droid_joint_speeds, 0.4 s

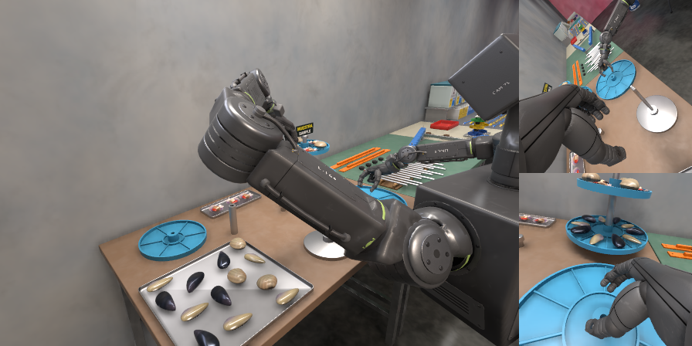R joints 99 57 -114 84 -68 28 -155, 624 -259 81, 0 52 -85, 100 0 0, 49, tips 12 9 104, 20 70 105, 5 70 105, -9 34 56, -18 33 50. L joints -28 131 46 94 150 -68 -42, 473 200 340, 0 0 -100, -34 94 0, 50, tips 12 -8 104, 18 -70 106, 3 -71 105, -10 -71 102, -23 -73 92. Torso joints 645. Base. Camera -177 563 566, 86 -38 -35, -42 -91 -5

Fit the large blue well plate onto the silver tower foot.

[-0.26, 0.02, 0.24, -0.22, 0.31, 0.08, -0.42, 0.40, 0.000, 0.000, 0.000, 0.000, 0.000, 0.000, 0.000, 0.000, 0.000, 0.000, 0.000, 0.000, 0.000, 0.000, 0.000, 0.00, 0.00, 0.00, 0.00, 0.00, 0.00, 0.00, 0.38, 0.000, 0.000, 0.000, 0.000, 0.000, 0.000, 0.000, 0.000, 0.000, 0.000, 0.000, 0.000, 0.000, 0.000, 0.000, 0.000, 0.000, 0.000, 0.000]
